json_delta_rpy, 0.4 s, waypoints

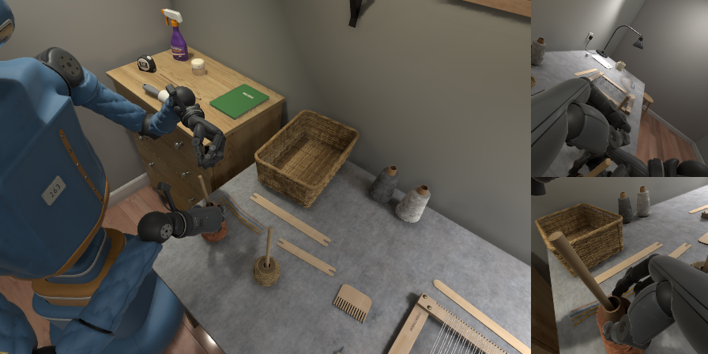R 497 2 132, -11 69 -72, 99 5 -10, 20, tips 17 22 123, 26 73 125, 6 44 73, -13 41 65. L 495 27 302, -9 -94 -32, -99 10 0, 0, tips 16 -41 124, 24 -52 125, 6 -51 124, -13 -41 64. Camera 632 -496 822, 2 68 -74, 100 1 4

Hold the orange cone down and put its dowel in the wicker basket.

{"right": {"position": {"x": -0.1, "y": 0.1, "z": -0.3}, "thumb": {"thumb_x": -0.7, "thumb_y": -0.8, "thumb_z": 0.1}, "index": {"index_x": 0.0, "index_y": -1.3, "index_z": -0.1}, "middle": {"middle_x": 0.0, "middle_y": 0.0, "middle_z": 1.1}, "ring": {"ring_x": 0.0, "ring_y": -0.9, "ring_z": 0.9}}, "left": {"position": {"x": 0.5, "y": 5.9, "z": -1.3}, "thumb": {"thumb_x": 0.0, "thumb_y": 5.0, "thumb_z": 0.0}, "index": {"index_x": 1.0, "index_y": -5.0, "index_z": 0.0}, "middle": {"middle_x": 0.0, "middle_y": -7.0, "middle_z": 1.0}, "ring": {"ring_x": 0.0, "ring_y": 1.0, "ring_z": 1.0}}}
